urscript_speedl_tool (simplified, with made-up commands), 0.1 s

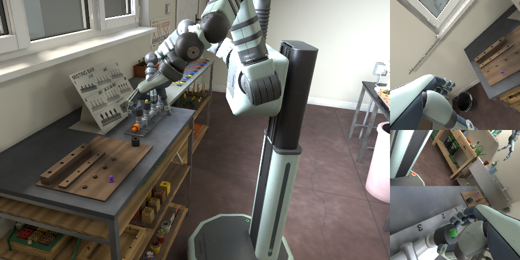R -187 550 1520, 0 100 0, 9 0 -100, 45, tips 12 10 105, 20 68 106, 6 68 106, -9 34 55. L -103 317 765, 0 100 0, 100 0 6, 81, tips 13 10 103, 18 -89 104, 3 -89 105, -11 -90 102. Base. Camera 662, 2 43 90, 100 -5 0

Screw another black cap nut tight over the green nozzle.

right: speedl(in_tool([0.000, 0.000, 0.000, -0.01, -0.02, -1.72]), a=5)
right: rq_move(114)
right: set_thumb([0.000, 0.000, 0.000])
right: set_index([0.000, 0.000, 0.000])
right: set_middle([0.000, 0.000, 0.000])
right: set_ring([0.000, 0.000, 0.000])
left: speedl(in_tool([0.000, 0.000, 0.000, 0.00, 0.00, 0.00]), a=5)
left: rq_move(0)
left: set_thumb([0.000, 0.000, 0.000])
left: set_index([0.000, 0.000, 0.000])
left: set_middle([0.000, 0.000, 0.000])
left: set_ring([0.000, 0.000, 0.000])
set_base([0.000, 0.000, 0.00])
